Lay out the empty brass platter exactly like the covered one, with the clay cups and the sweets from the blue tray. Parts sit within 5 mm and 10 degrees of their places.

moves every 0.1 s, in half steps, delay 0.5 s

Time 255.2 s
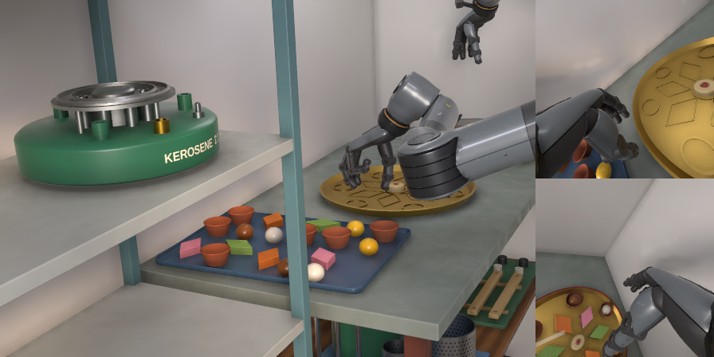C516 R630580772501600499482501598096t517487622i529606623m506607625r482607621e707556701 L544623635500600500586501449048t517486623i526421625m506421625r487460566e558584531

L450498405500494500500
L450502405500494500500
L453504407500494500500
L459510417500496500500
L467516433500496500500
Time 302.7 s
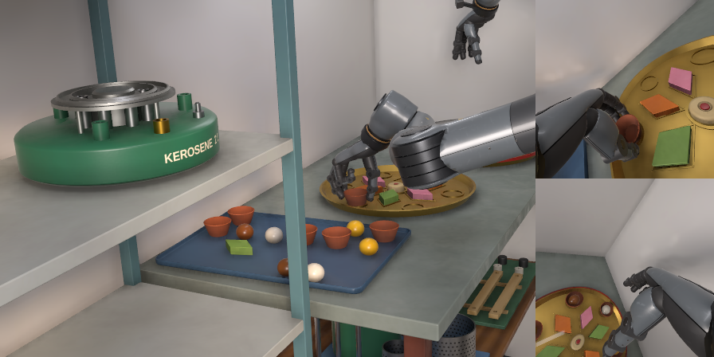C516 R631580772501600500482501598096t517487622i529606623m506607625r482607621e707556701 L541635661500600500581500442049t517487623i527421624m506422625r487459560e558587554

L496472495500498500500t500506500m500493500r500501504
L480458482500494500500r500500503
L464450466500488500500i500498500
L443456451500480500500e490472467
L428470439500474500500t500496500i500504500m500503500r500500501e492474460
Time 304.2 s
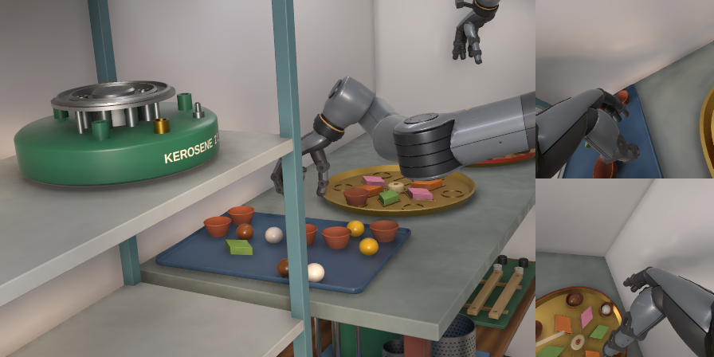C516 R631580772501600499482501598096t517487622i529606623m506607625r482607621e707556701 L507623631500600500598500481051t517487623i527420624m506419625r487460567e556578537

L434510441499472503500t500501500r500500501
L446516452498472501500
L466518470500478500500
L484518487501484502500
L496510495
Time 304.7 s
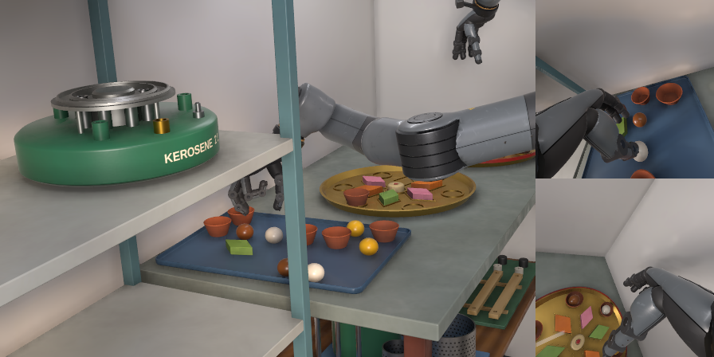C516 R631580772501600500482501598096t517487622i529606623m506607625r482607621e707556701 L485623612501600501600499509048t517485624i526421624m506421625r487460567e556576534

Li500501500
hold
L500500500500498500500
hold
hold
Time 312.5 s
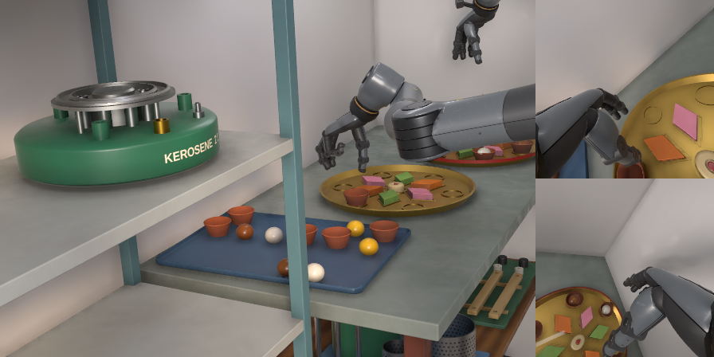C516 R631580772501600499482501598096t517487622i529606623m506607625r482607621e707556701 L533623674500600500583500445067t517495624i527412625m506411624r487460566e559579568

L403500446500478500500
L404502448500478500500
L409504448499478503500
L419512455499478503500
L435516462500480500500
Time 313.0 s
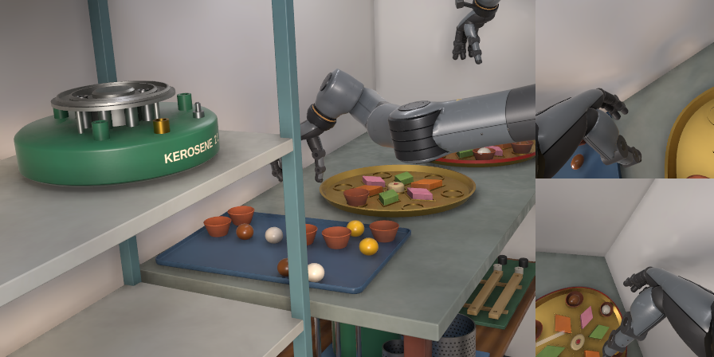C516 R631580772501600500482501598096t517487622i529606623m506607625r482607621e707556701 L503623658500600500594500465067t517495624i527412625m506411624r487460566e558578563

L460518478500484500500
L481516490501488502500
L495510498
L500504500499498503500
hold
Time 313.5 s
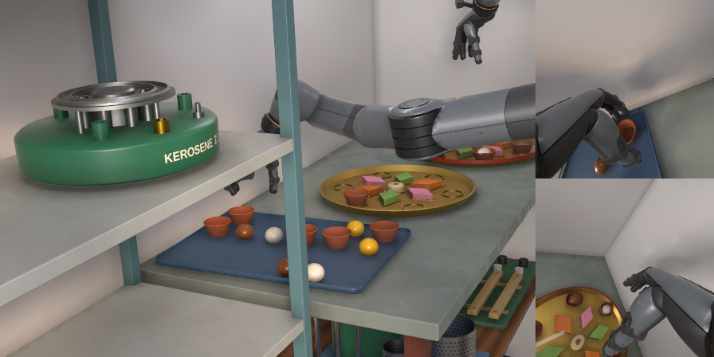C516 R631580772501600500482501598096t517487622i529606623m506607625r482607621e707556701 L480625645501600500599499485067t517495624i527412625m506411624r487460566e559577567

L500498500500500500500
hold
hold
hold
L502514499
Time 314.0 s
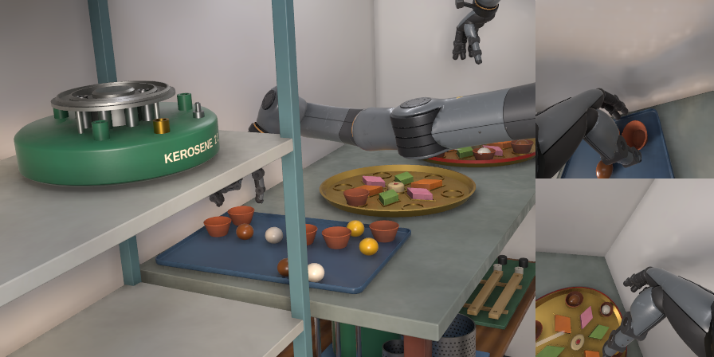C516 R631580772501600500482501598096t517487622i529606623m506607625r482607621e707556701 L477627644500600500600500491067t517495624i527412625m506411624r487460566e560578570

L502526499e500504500
L502532499
L499528498t500497500i500503500m500503500
L502524499t500495500i500505500m500505500
L500510500
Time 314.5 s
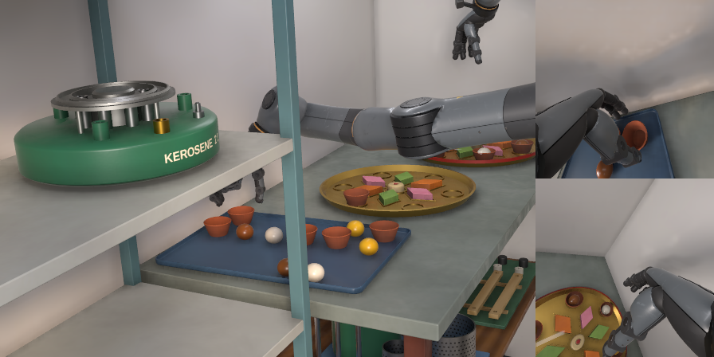C516 R631580772501600500482501598096t517487622i529606623m506607625r482607621e707556701 L477628644500600500600500491067t517495624i527412625m506411624r487460566e560579570

Lt500496500i500505500m500505500
L500500500t500496500i500505500m500505500
Lt500496500i500505500m500505500
Lt500496500i500505500m500505500
Lt500496500i500505500m500505500
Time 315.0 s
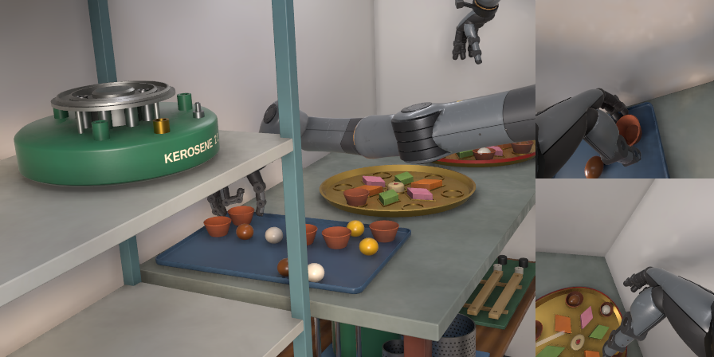C516 R631580772501600499482501598096t517487622i529606623m506607625r482607621e707556701 L478635643500600500600500491059t517492624i527416625m506415624r487460566e560581570

Lt500501500i500501500m500505500
L502498499t500501500m500499500
L503488501t500495500i500502500m500501500
L503476503t501493500r500500497
L516460513500502500500i500503500m500502500
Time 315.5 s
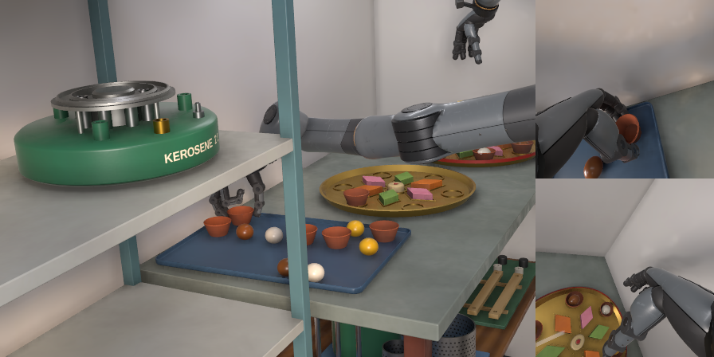C516 R631580772501600499482501598096t517487622i529606623m506607625r482607621e707556701 L478635643500600500600500491049t517487624i526422625m506422624r487460566e561581570

L532448524500504500500i500504499m500503499r500500497
L555452544500506500500t500495499m500504499r500500497
L573466558500508500500
L584484565500508500500r500499498e502494516
L584494567499510498500
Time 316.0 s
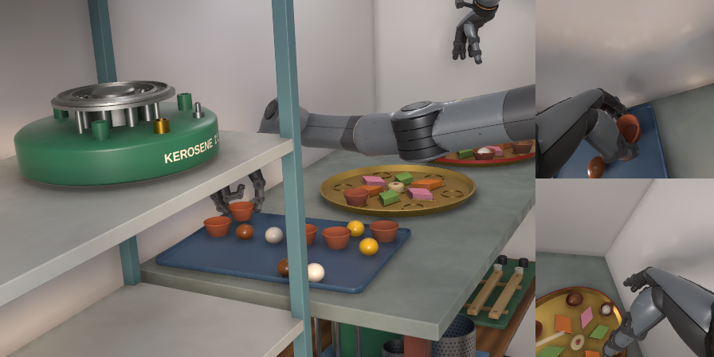C516 R630580772501600499482501598096t517487622i529606623m506607625r482607621e707556701 L479630645500600500599500490048t517486624i526422625m506422625r487460564e560579569

L585498569499510498500
L585500569500510500500i500503500m500502500r500499499
L585500569500510500500
L584500567499508498500e523500540
L584498567500508500500e524494542
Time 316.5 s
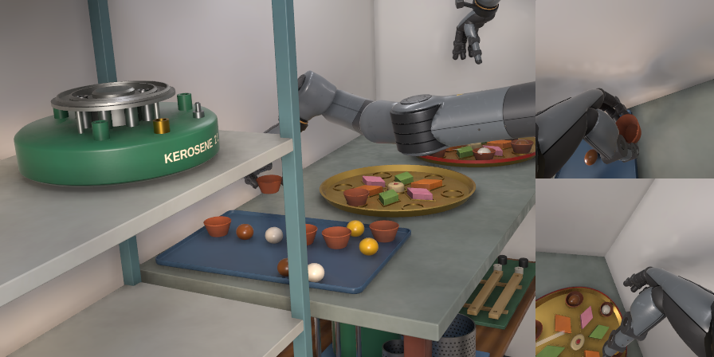C516 R631580772501600499482501598096t517487622i529606623m506607625r482607621e707556701 L498623660500600500598500483047t517487623i526423624m506424624r487459561e560577571

L584500567500510500500
L584500567500510500500
L584500567500510500500
L584500567502508499500
L585500569502508499500
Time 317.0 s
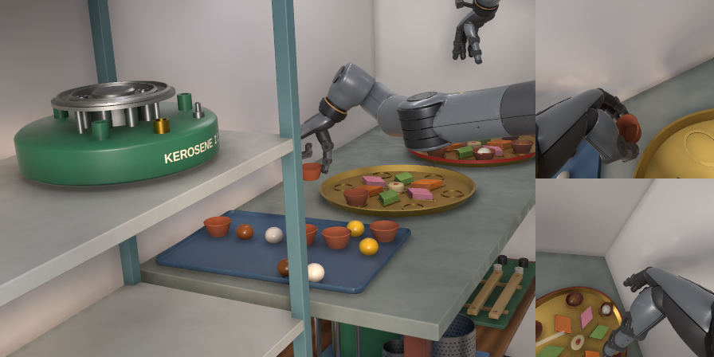C516 R631580772501600500482501598096t517487622i529606623m506607625r482607621e707556701 L524622681500600500596500473047t517486623i526423625m506423625r487458560e566578583

L586502566500510500500e556488560
L584504565500510500500e563486556
L572510557500510500500
L557516545500508500500
L536520527503506501500
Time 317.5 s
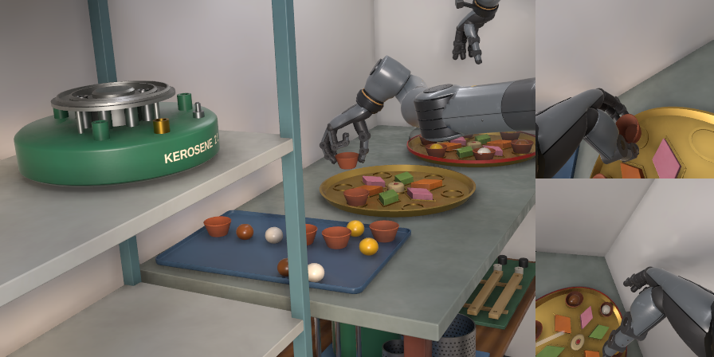C516 R631580772501600500482501598096t517487622i529606623m506607625r482607621e707556701 L545623697500600500594500466047t517486623i526423625m506423625r487458560e577577597

L516518513503506501500
Le501498504
L500502500
hold
hold
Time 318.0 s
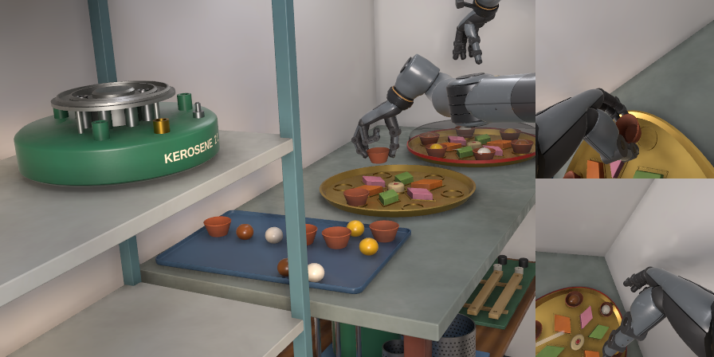C516 R631580772501600499482501598096t517487622i529606623m506607625r482607621e707556701 L563627711500600500591500458047t517486623i526423625m506423625r487458560e593576609

hold
L500514500e501496504
L499528498e503502503
L500530500e505504502
L500528500t500496500i500502500e506504504
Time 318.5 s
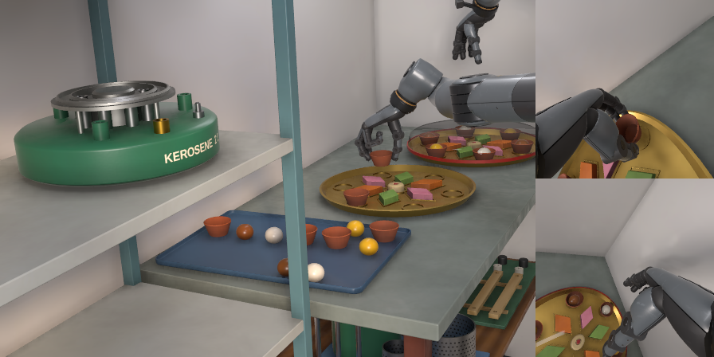C516 R631580772501600499482501598096t517487622i529606623m506607625r482607621e707556701 L563627712500600500590500457047t517486623i526423625m506423625r487458560e593576609

L500518500t500499500i500501500m500501500e503500503
Lt500501500i500499500m500499500
L500500500t500501500i500499500m500498500
Lt500502500i500498500m500497500
Lt500503500i500497500m500497500
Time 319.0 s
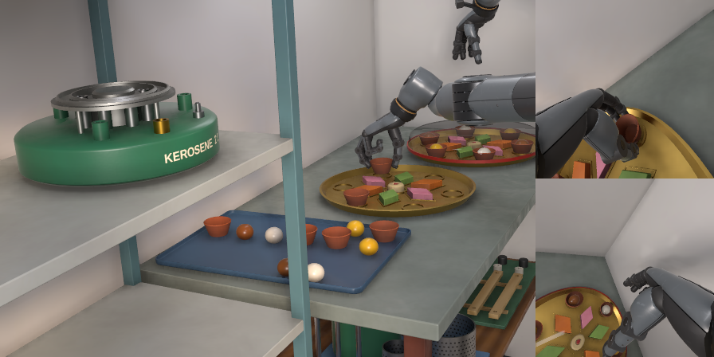C516 R631580772501600499482501598096t517487622i529606623m506607625r482607621e707556701 L563634712500600500590500457047t517487623i526423625m506423625r487458560e594576610

hold
L499500498i500497500m500497500r500500501
L499498498i500497500m500497500r500501504
L497486499t500505500i501493500m500492500r500501505
L494470496r500501505
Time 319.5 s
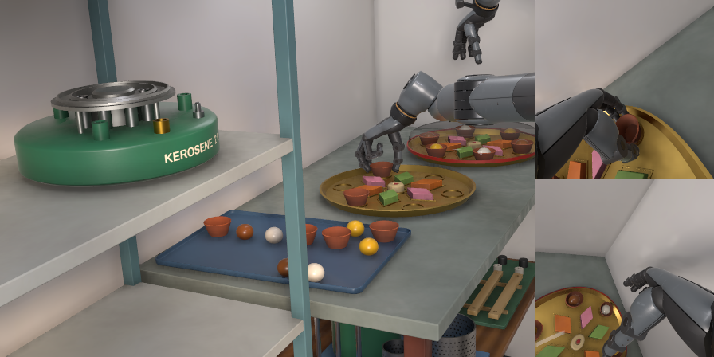C516 R631580772501600499482501598096t517487622i529606623m506607625r482607621e707556701 L563635712500600500590500457053t516489623i527420625m506420625r487458560e595576610

L480456482500498500500
L459448464500494500500
L437458444499488498500i500499500r500500501
L422474433499486498500t500498500i500502500m500502500e431484445
L415486427500486500500t501494500e432486444
